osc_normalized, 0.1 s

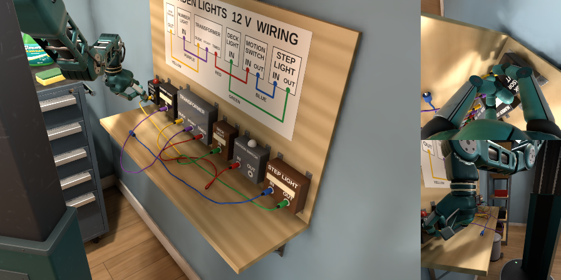R 610 -27 63, 36 -52 -77, 43 -64 63, 21, tips 0 29 104, 11 6 148, -13 7 149. Base. Camera -538 -442 690, 82 11 -56, 15 -99 3

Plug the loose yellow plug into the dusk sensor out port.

[0.019, -0.020, 0.002, 0.001, 0.006, -0.002, 0.92, 0.000, 0.000, 0.000, 0.000, 0.000, 0.000, 0.000, 0.000, 0.000, 0.000, 0.000, 0.000]
